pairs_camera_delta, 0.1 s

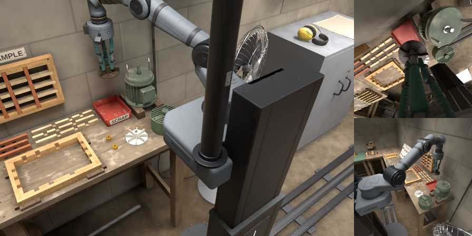R -307 -231 1280, 0 77 64, 69 -47 56, 27. Base. Camera 915, 1 -77 -64

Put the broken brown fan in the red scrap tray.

position x=-8 y=+44 z=+31 rotation rx=+0.0 ry=-0.4 rz=+0.5 grip=-11 | base forward=+0 left=+0 turn_left=+0.0
